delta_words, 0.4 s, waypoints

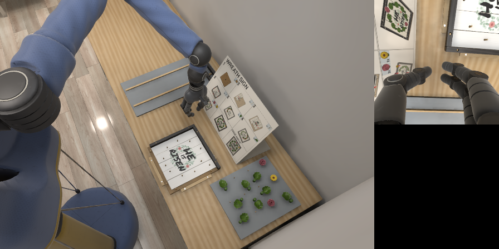R 20 1098 716, -2 100 -2, -88 -3 -47, 20, tips 0 -22 176, 15 21 178, -15 20 178. Base. Camera 1187, -1 87 50, 100 2 0

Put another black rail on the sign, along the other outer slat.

R left 9 down 1 away 146 tipaway 1 tipright 1 close 1t500500500i500500500m500500500 B500500500
